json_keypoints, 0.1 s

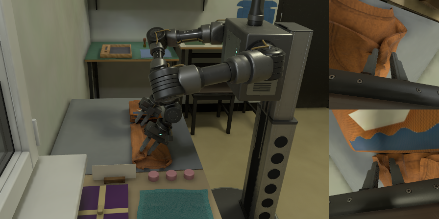R 532 -98 33, 56 3 -83, -83 -6 -56, 23. L 499 178 43, 52 3 -85, 85 6 53, 27. Base. Camera 496 1294 770, -6 -90 -43, -100 5 3
{"right": {"points": [465.2, -102.5, 132.6, 549.8, -97.2, 45.0, 513.9, -99.7, 20.8]}, "left": {"points": [436.0, 174.1, 144.8, 518.8, 179.0, 55.0, 479.1, 176.3, 30.4]}, "base": [0.0, 0.0, 0.000]}

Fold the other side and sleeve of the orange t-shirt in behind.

{"right": {"points": [459.4, -103.5, 143.1, 543.3, -98.2, 54.7, 507.1, -100.3, 30.9]}, "left": {"points": [429.5, 171.2, 155.7, 512.1, 177.0, 65.8, 472.4, 174.5, 41.3]}, "base": [0.0, 0.0, -0.001]}
